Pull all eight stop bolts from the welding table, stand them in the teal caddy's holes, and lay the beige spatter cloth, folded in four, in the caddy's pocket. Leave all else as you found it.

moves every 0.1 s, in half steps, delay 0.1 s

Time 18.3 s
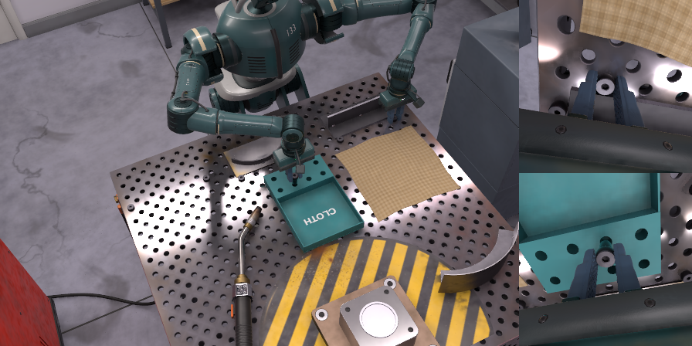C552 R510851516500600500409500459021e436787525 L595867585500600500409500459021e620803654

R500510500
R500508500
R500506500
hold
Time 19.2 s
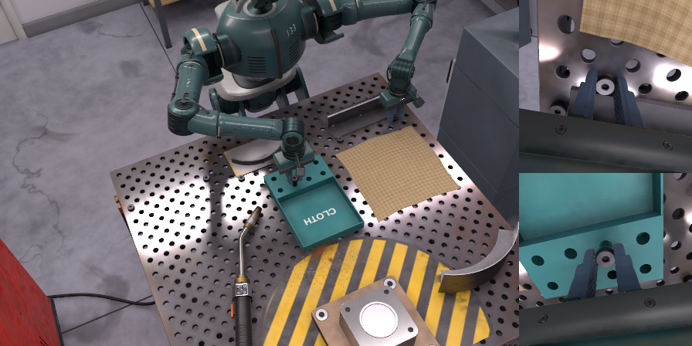C552 R510854516500600500409500460021e436789524 L595866584500600500409500459021e620802655

R500514500500500500513 L497444497
R500504500 L477442479e502474471
L453440460
R498492499 L431458441
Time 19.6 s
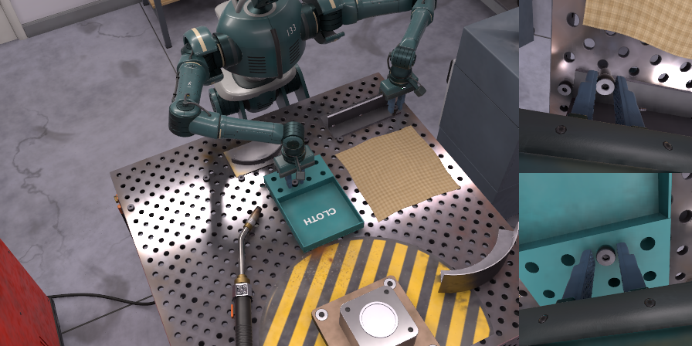C552 R510858516500600500409500460032e436790524 L593853583500600499409499459021e620799653

R500482500 L420484432
R500468500 L415498426
R491460502 L414498424500500500500e471474384
R457466513 L412498423
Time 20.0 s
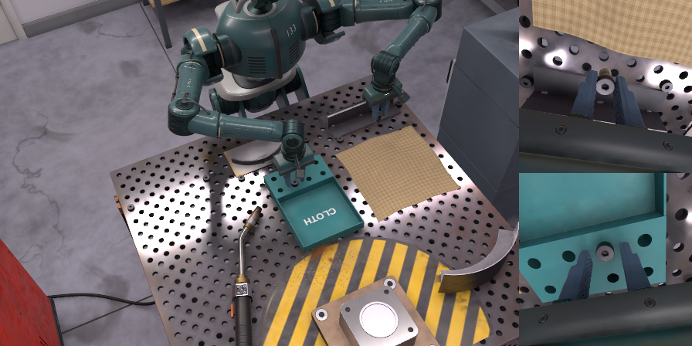C552 R510854516500600500409500460034e436789525 L577847569500600500409500459021e618793631

R423478524 L414496424
R400490530 L413498425
R395496533 L414498424
R393500534 L414498424
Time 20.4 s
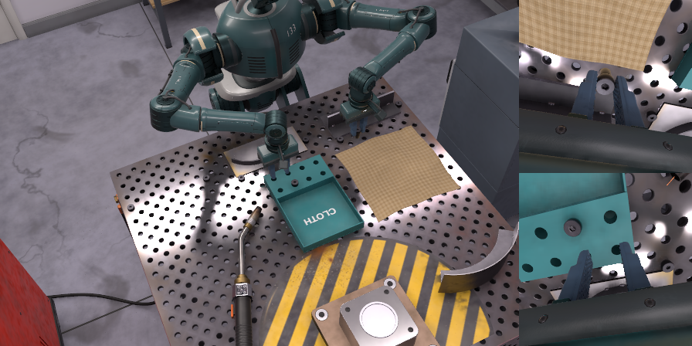C552 R493849521501600500409500460034e415787528 L556847551500600500409500459021e605789602

R395504535e399508540 L414498424e425490414
R404518531 L414496424
R420534527 L414496424
R451544517 L414498424
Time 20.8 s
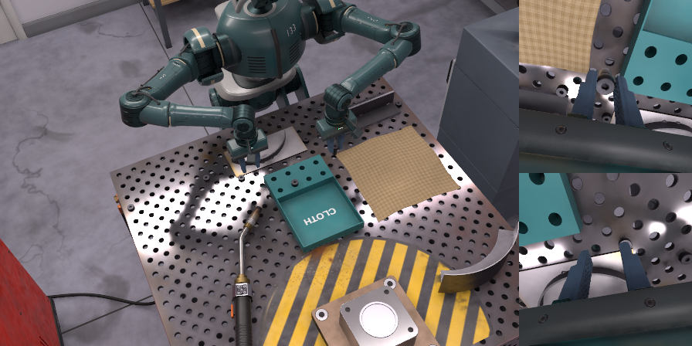C552 R474850527501600499409500460034e400788535 L540846536500600500409500459021e593788589

R482544505 L419500425
R498532499 L443510444
R500518500 L466520467
L487520486
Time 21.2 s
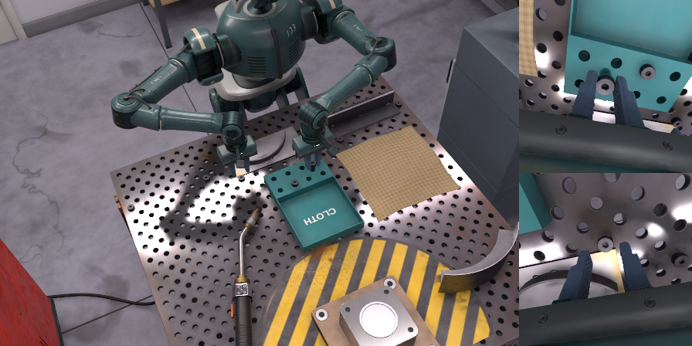C552 R468859529500600500409500460034e394793537 L523847522500600501409500459021e574790577

L497512495
R500500500 L502506499
hold
hold
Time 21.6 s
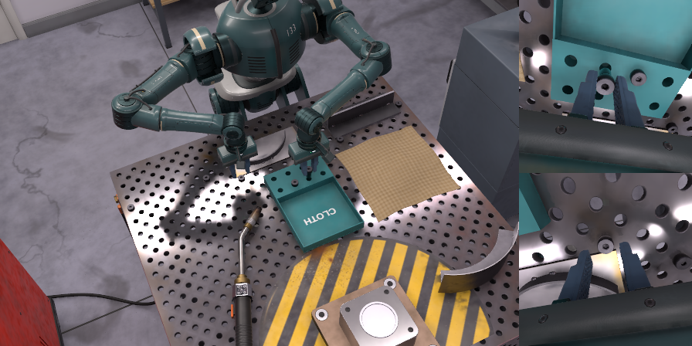C552 R468859529500600500409500460034e394793537 L521850520500600500409500459021e572792576

hold
R501518498 L500504500
R501536498 L500508500
R501538498 L498512499
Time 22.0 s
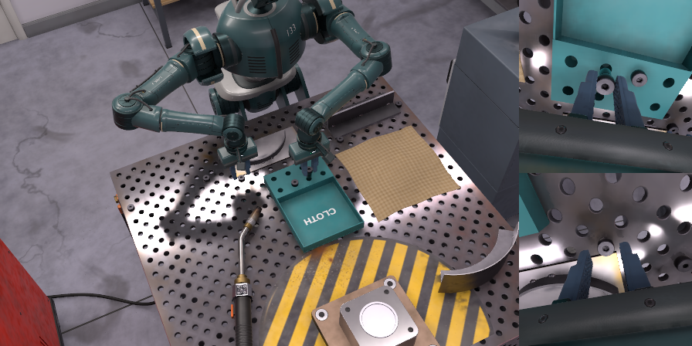C552 R468862528500600500409500460034e394794537 L521851520500600500409500459021e572792576

R500526500500500500482 L498512499
R500514500 L500510500
L500508500
R500500500 L500506500
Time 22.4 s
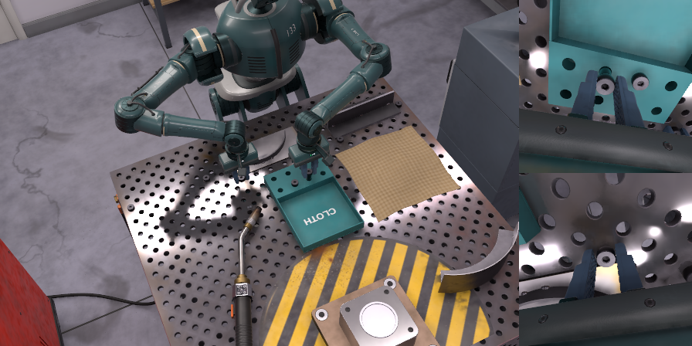C552 R468867528500600500409500460021e395796536 L521853520500600500409500459021e572793575

hold
hold
R500500500500500500493
hold
R500500500500500500504
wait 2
L500514500
L500528500
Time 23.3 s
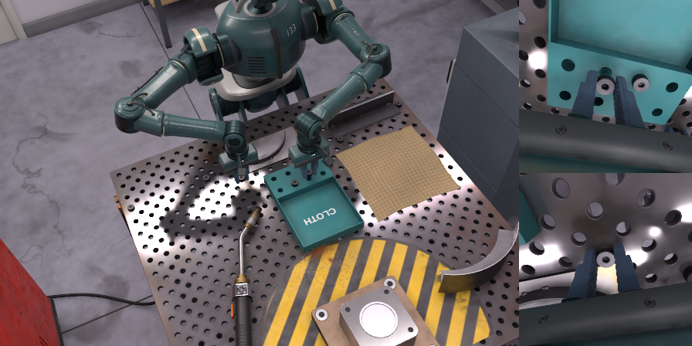C552 R468867528500600500409500460021e395796536 L521854520500600500409500459021e572794575

L500526500
L500514500500500500513
L500506500
hold
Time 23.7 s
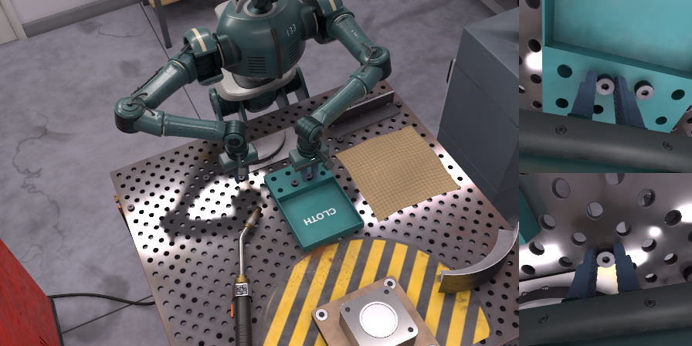C552 R468867528500600500409500460021e395796536 L521858520500600500409500459025e572796575

hold
R500496500 L500498500
R500472500 L500492500
R500448500e494478507 L500482500
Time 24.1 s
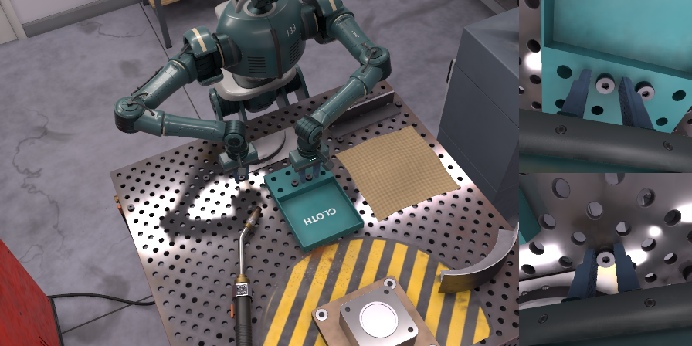C552 R468866528500600500409500460021e395796536 L521858520500600500409500459034e572796575

R500446500500504500500e496472507 L501470502
R504454499500508500500e503476503 L504462507
R517446499500516500500e514478496 L521466535
R536434498500524500500 L540478563
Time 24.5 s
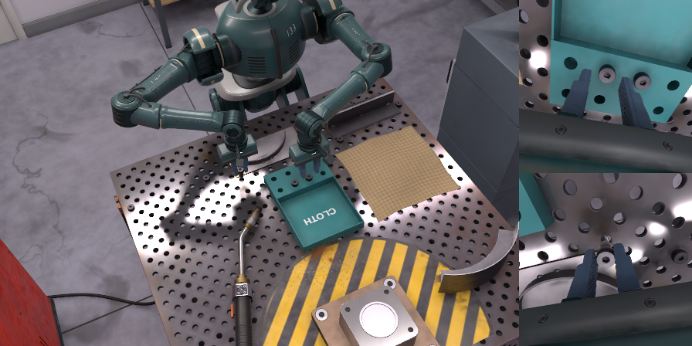C552 R469855528500600500407500463021e394791537 L522852522500600500409500459034e573793576

R563450497499526502500 L553488584
R585476495499526502500 L556498589
R595492494500524500500 L558502589e576488561
R598494492499524498500e597480471 L557502591
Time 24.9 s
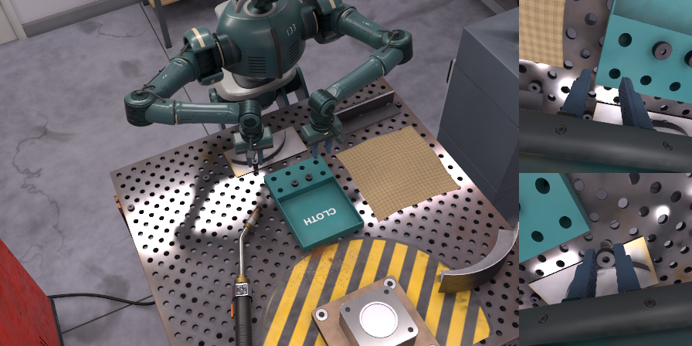C552 R483846527499600500402499482021e406786532 L533850539500600499409499459034e588790585

R595494494499522498500e595482479 L557500593
R591498495498522499500e590488484 L555504591
R563510497500518500500e565498489 L550520581
R532520499501512498500 L540538565
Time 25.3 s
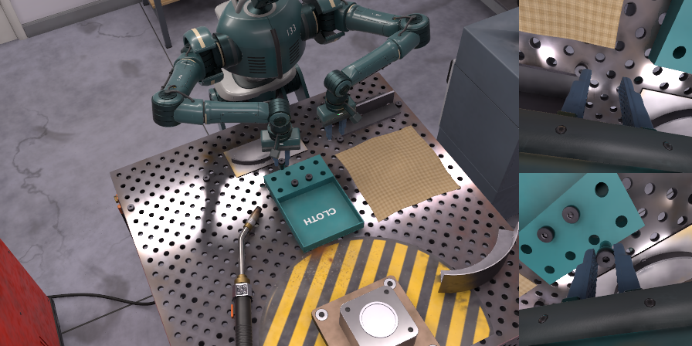C552 R502846526499600500400499498021e426782527 L545850557500600499409499459034e603789600

R509520498501506498500 L523546538
R502512499 L508542515
R500506500 L501528502
L500516500
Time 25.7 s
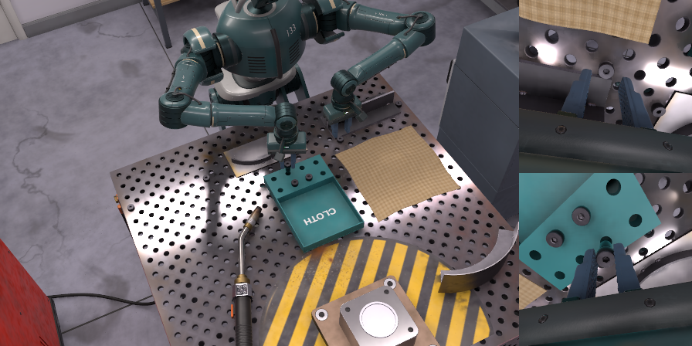C552 R505849526500600500400500502021e431783526 L549859564500600499409500459034e609793608

hold
hold
hold
R500504500 L501518498
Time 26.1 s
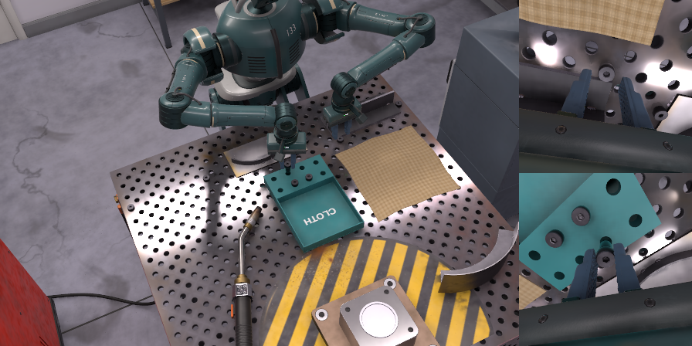C552 R505849526500600500400500502021e431784526 L549860564500600499409500459034e609794607

R500510500 L499534496
R500514500 L499536498502500501500
R499512502 L500524500502500501482
R499510502 L500512500
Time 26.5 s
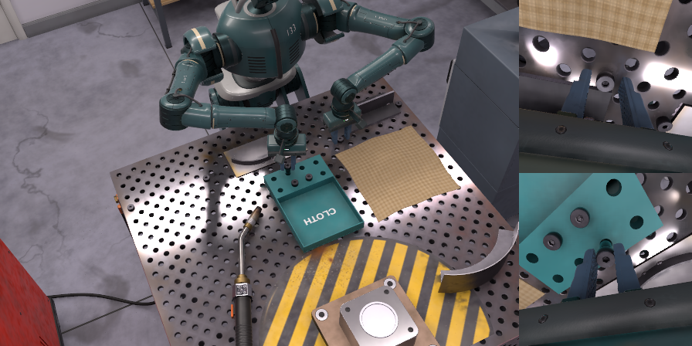C552 R505852526500600500400500502021e431784526 L549866564500600500409500459034e609797606

R500508500 L500504500
hold
hold
R500500500
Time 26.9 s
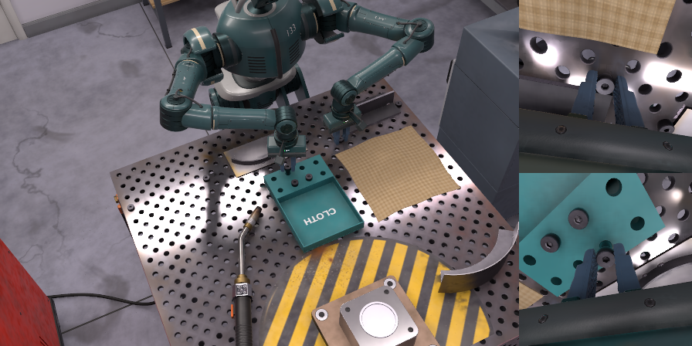C552 R505853526500600500400500502021e431785525 L549867564500600500409500459021e609798606

L500502500500500500493
hold
L500502500500500500504
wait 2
R500514500
R500528500
R500528500
R500514500498500499513 L500496500
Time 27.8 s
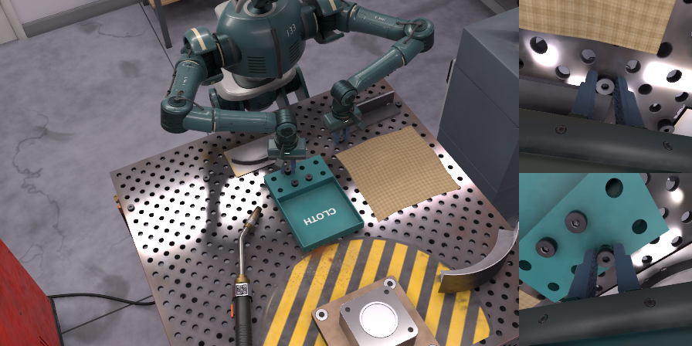C552 R505857526500600500400500502021e431787525 L549867564500600500409500459021e609798606

R500506500 L500474500
R500500500500500500500 L500450500
R500492500 L500444500500494500500
R500482500 L498450499500486500500
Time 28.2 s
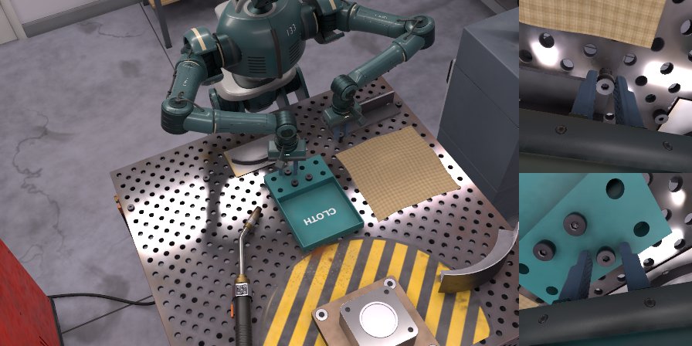C552 R505857526500600500400500502034e431787525 L549859564500600500409500458021e609794607

R498470499500502500500 L492446492500476500500e491466495
R492462500500506500500 L481442480500470500500
R458466503500510500500 L461456460501466498500
R422478505500512500500 L444476442501464498500
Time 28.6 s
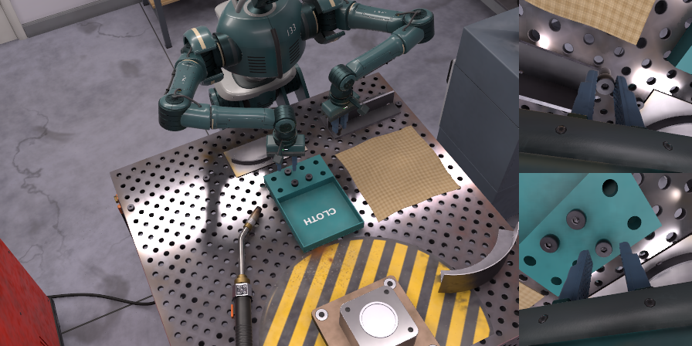C552 R501850527500600500400500506034e427784526 L545848559500600500420500440021e605788603

R396490506500514500500e397496525 L434488433500462500500
R392498507502514501500e393504532 L430494430500462500500
R394500507502514501500e393512540 L431496428498464499500
R392500507500512500500 L431496428498464499500
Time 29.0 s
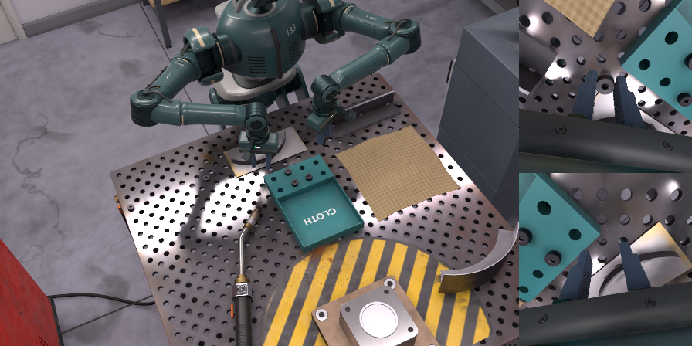C552 R482849528500600500401500515034e410784531 L532847547500600501437501423021e594786591

R390500506500512500500 L431496428498464501500
R392500507501514502500 L437500434498466501500
R392500507501514502500 L457510454498472499500
R395502505499514502500 L479520478498482499500
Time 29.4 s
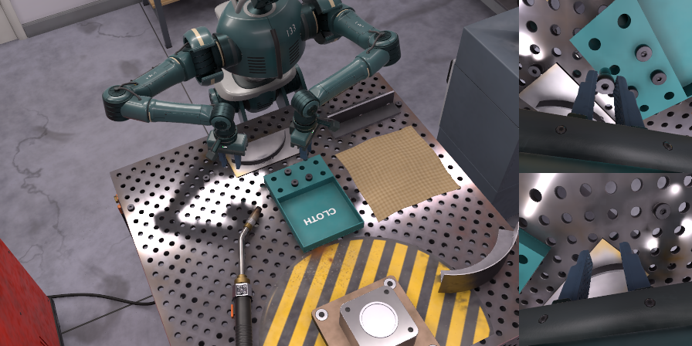C552 R459849529500600500403500524034e388790543 L518846533500600500458501409021e578786580

R405518506499514502500 L494520492498492501500
R422536505501514502500 L501514498
R453546503502510501500 L502506499500498500500
R484542499500506500500
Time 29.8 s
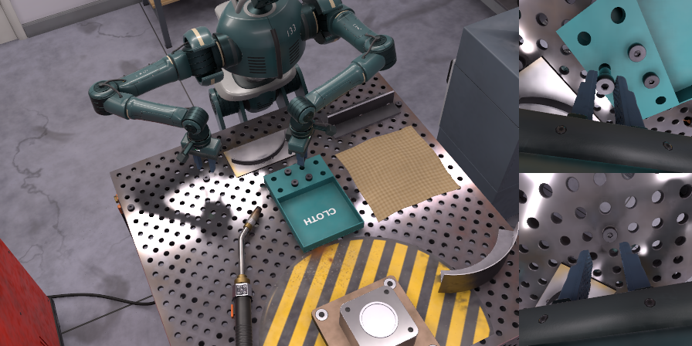C552 R440854530500600500406500534034e373800559 L517850531500600500464500407021e575788578

R498530499499504502500
R501516498
hold
R500502500
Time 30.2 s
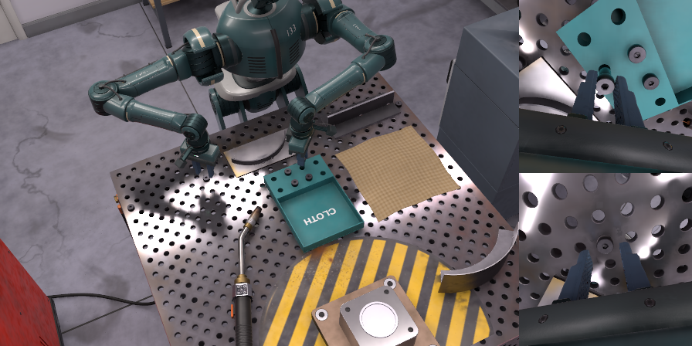C552 R440860530500600500407500536034e371802560 L517850531500600500464500407021e575788578

hold
hold
R500516500 L498506501e498496499
R500532500 L498510501
R500536500 L499512502
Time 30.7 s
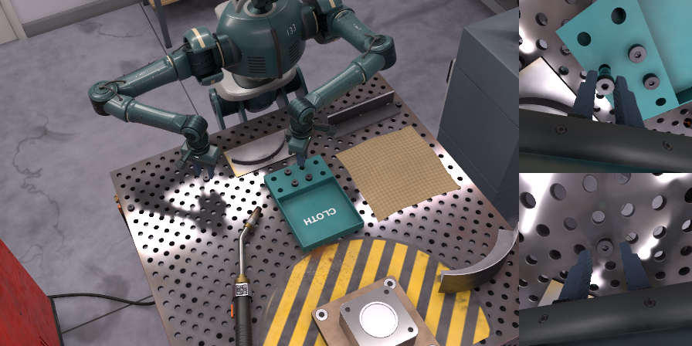C552 R440862530499600500407500536034e372802560 L516851531500600500464500407021e575788578

R500528500500500500482 L499512502
L500510500
R500504500 L500510500
hold
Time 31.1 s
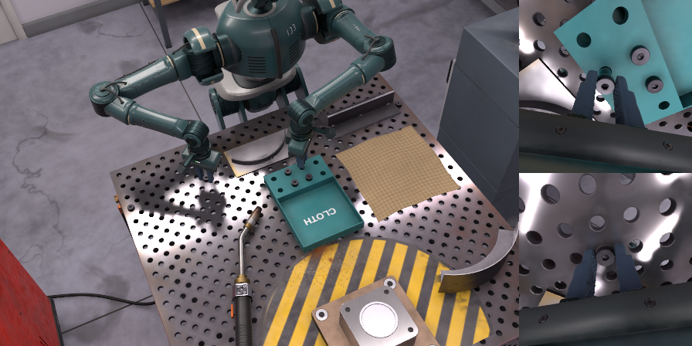C552 R440867530499600500407499536022e372802560 L516853531500600500464500407021e575789577

hold
hold
R500500500500500500493
hold
R500500500500500500504
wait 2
R500474500 L500514500
R500448500 L500528500
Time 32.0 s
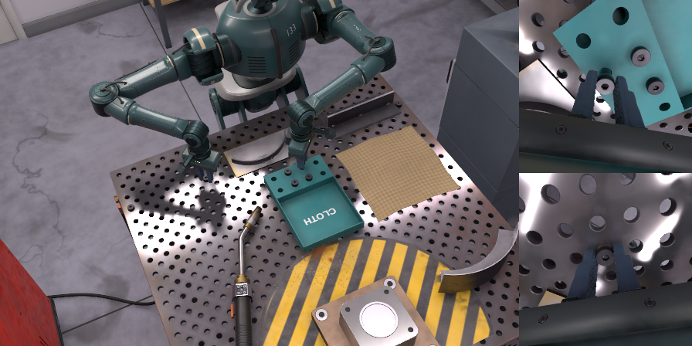C552 R440866530499600500407499536021e372802560 L516854531500600500464500407021e575789577

R500442500500502500500 L500526500
R504450499500504500500 L500516500500500500513
R521444493500508500500
R539436486500510500500e530464461
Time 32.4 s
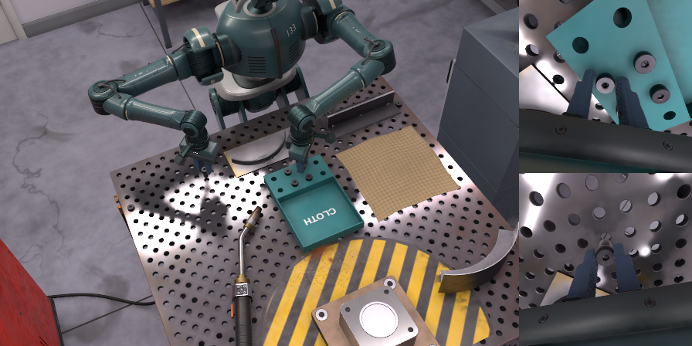C552 R441853530500600500408500539021e372800559 L516859531500600500464500407034e575792577

R567454477500510500500 L500492500
R587480471500510500500 L500480500
R596496469500510500500 L502468501500496500500
R599496468498510499500 L509462507500492500500
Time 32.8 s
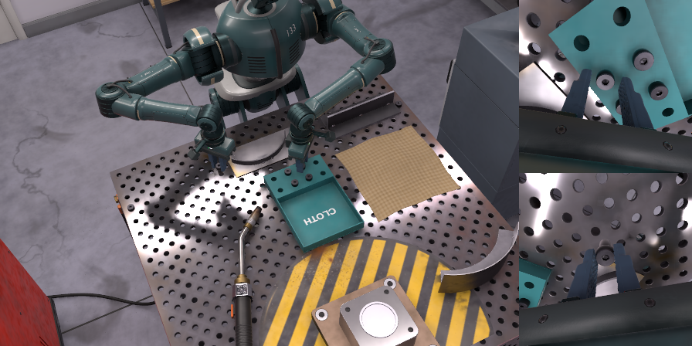C552 R455847525499600500411499545021e382792548 L516856531500600500464500407034e575791577

R599496468498510499500 L535468531500486500500
R599496468501510498500e591470449 L564480553502480501500
R599496468499510498500 L583490567502478501500
R597496467498510499500 L586498572502478501500
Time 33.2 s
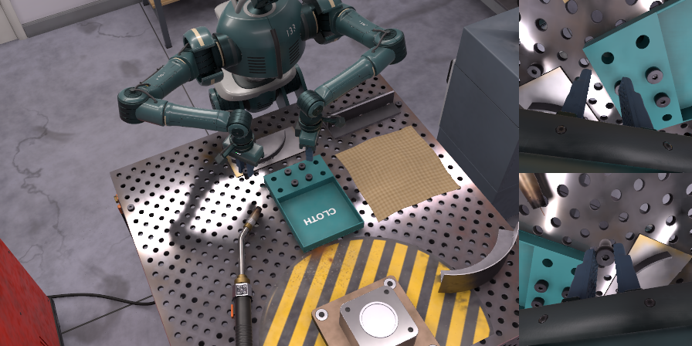C552 R476846518500600501414499552021e401785535 L526850539500600500476500403034e583787582

R596498469498510499500 L586500572500478500500e581488575
R592500470498510499500 L586500572500478500500
R564510479498508499500 L586500572502478501500
R535520487 L586500572502478501500
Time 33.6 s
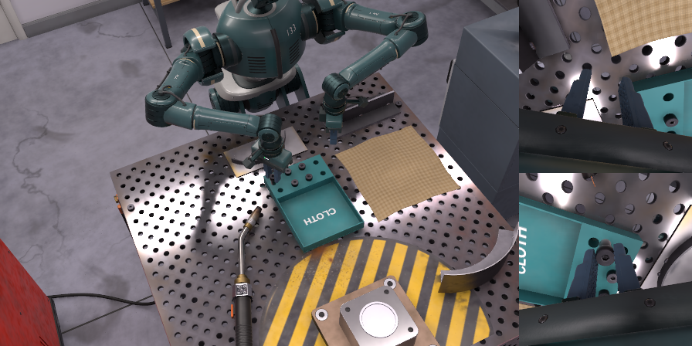C552 R496846512499600500418499558021e421783528 L544850554500600499491499400034e600785598

R512520493501502498500 L586500572502480499500
R502512499 L586500572502480499500
L586502572502478501500e545514613
L586502570500478500500e535516618
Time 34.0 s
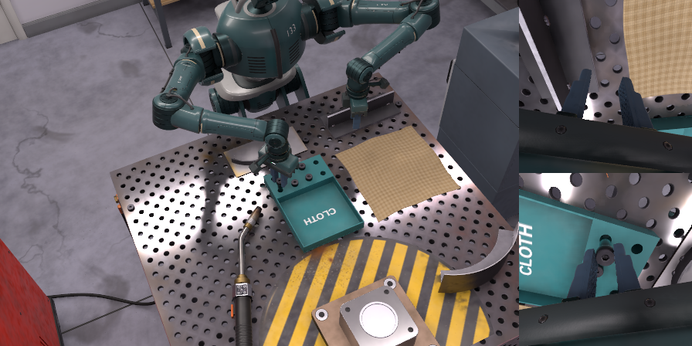C552 R499849511500600500419500559021e426784526 L564850571500600500509500400034e616788625

L586500570501480498500
R500500500 L586500570502480499500
L586500570502480501500
L586500570500480500500
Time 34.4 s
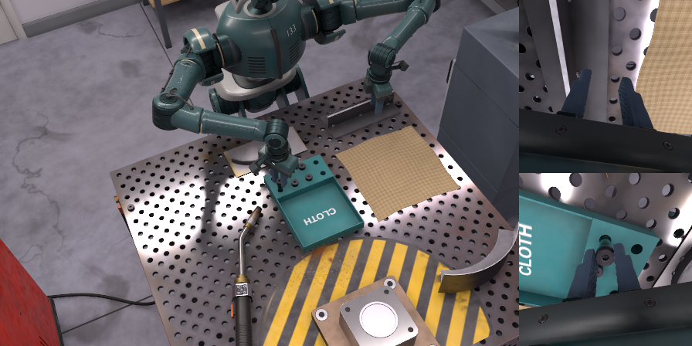C552 R499849511500600500419500559021e426785526 L580850584500600500522500403034e620792645

L586500570501478498500
L581500565501480498500
L566502552501484498500
L546504536501488498500
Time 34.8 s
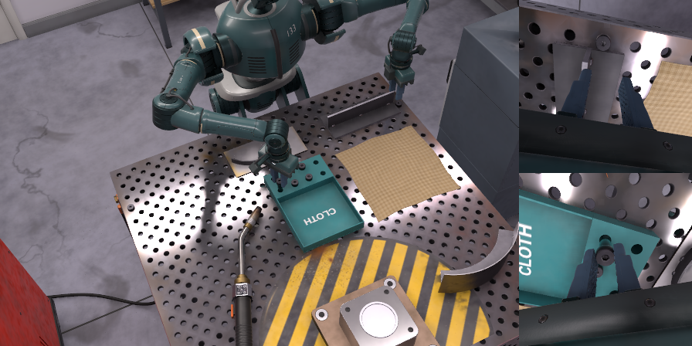C552 R499849511500600500419500559021e426785526 L599850600500600499538499407034e616803673

L522506517
L509508505
L502506499502500501500
hold
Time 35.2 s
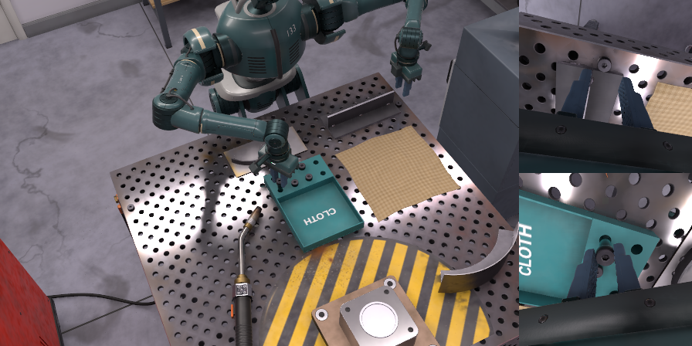C552 R499849511500600500419500559021e426785526 L602852602500600500540500408034e615804675

hold
hold
R500506500 L500512500
R500512500 L499526502
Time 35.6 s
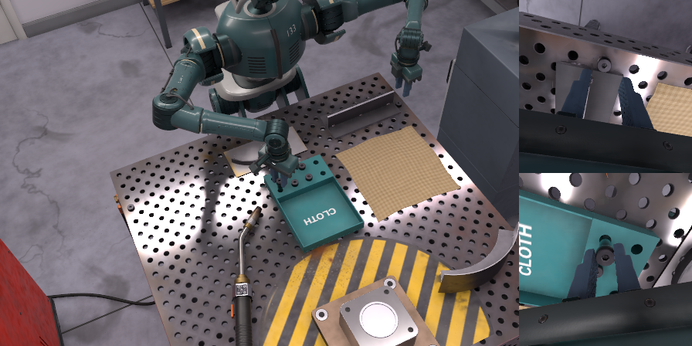C552 R499849511500600500419500559021e426785526 L602852602500600500540500409034e615804675

R500514500 L498546501
R500512500 L498558499
R500510500 L500552500
R499508502 L500536500
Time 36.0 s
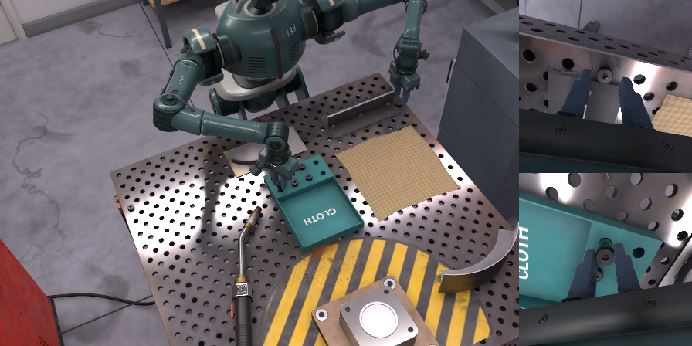C552 R499852511500600500419500559021e426786526 L602863602500600501540500408034e615805675

R499504502 L500526500
R500502500 L500522500
L500514500
hold
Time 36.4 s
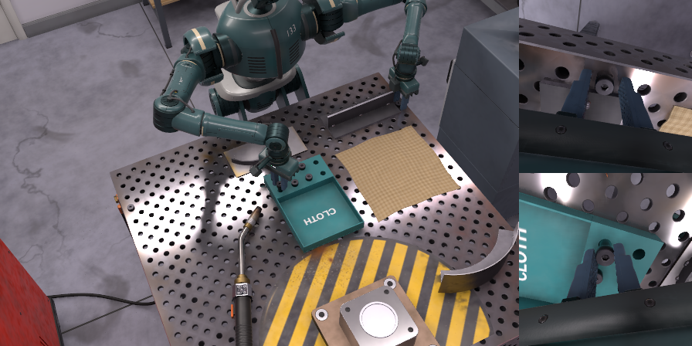C552 R499853511500600500419500559021e426786526 L602867602500600500540500408034e615805675

hold
L500500500500500500482
hold
hold
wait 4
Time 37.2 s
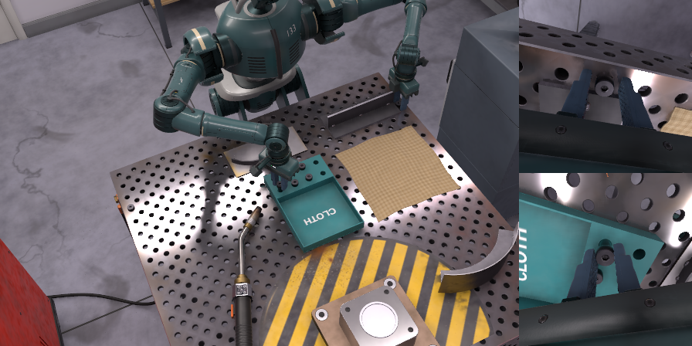C552 R499853511500600500419500559021e426786526 L602868602500600500540500408025e615805675

hold
hold
L500500500500500500493
hold
L500500500500500500504
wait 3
R500514500 L500472500
R500528500 L500446500
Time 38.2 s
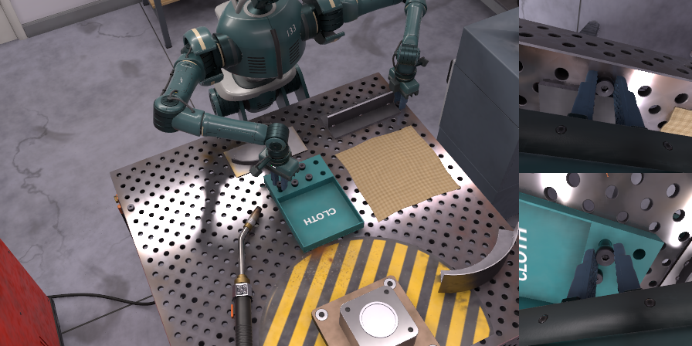C552 R499853511500600500419500559021e426786526 L602867602500600501540500408021e615805675

R500528500 L500440500
R500516500498500499513 L498444499
L492430492
L481420480
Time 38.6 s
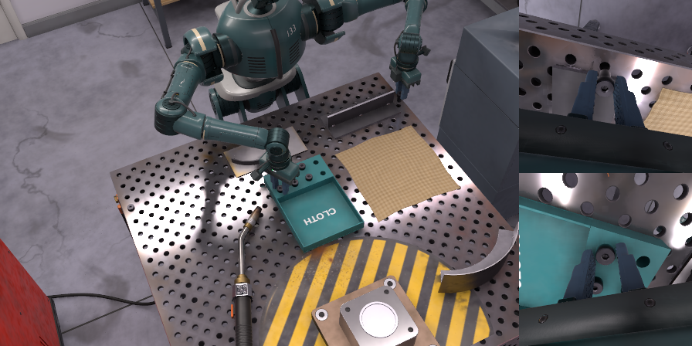C552 R499858511500600500419500559034e427789525 L601852601500600500540500408021e615804674

R500492500e501488502 L459446455e520464437
R500482500 L437480430
R498468499 L427498419
R490460499500502500500 L422504417
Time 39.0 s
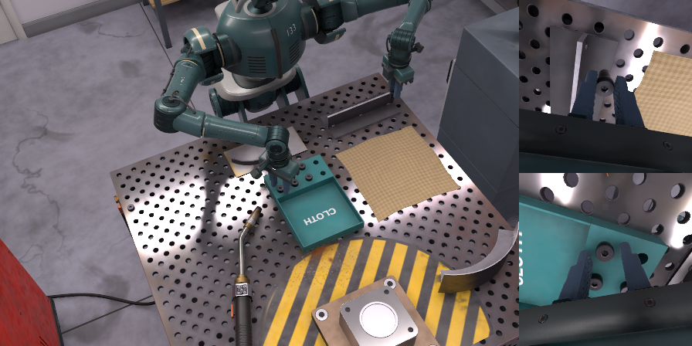C552 R499854511500600500419500559034e426786526 L589845588500600501540500408021e619795657

R453466497500506500500 L422502416
R416478495502508501500 L422502416e485458377
R391492494502506501500 L422502416500500500500
R389498496500506500500 L425502414
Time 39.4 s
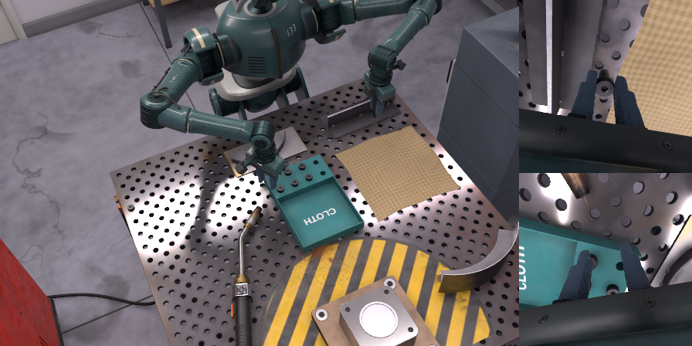C552 R484849510500600500422500562034e412785530 L573845571501600501540500408021e617786631

R387500495500506500500 L423502414
R388500493500506500500 L423502414
R387500495502506501500e416516553 L424502416
R387500495501506502500 L425502414
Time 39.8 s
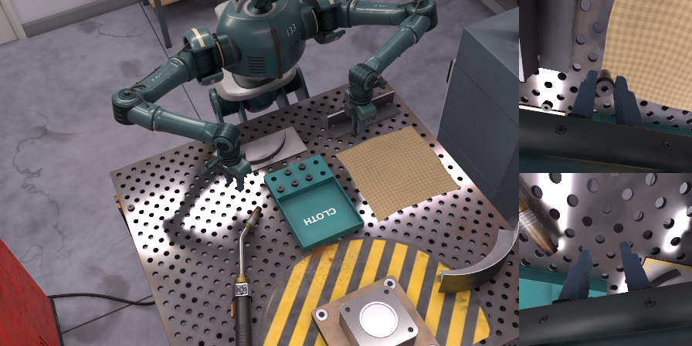C552 R463849509501600499424501565034e396789537 L559846555500600501540501408021e610784612

R390498494499508502500 L425500414e430492410
R390500494499508502500 L423502414
R390500494500506500500 L425502414
R388500493502506501500 L429504420498500499500
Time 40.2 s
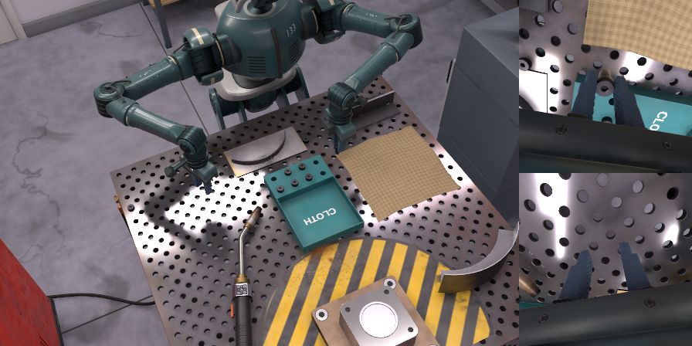C552 R439849508500600499428501569034e380794550 L542846537500600501540501408021e595783593

R388500493502506501500 L448514440
R389500496499506502500 L471522465
R391500496499506502500 L490522485
R390500494499506502500 L498514493
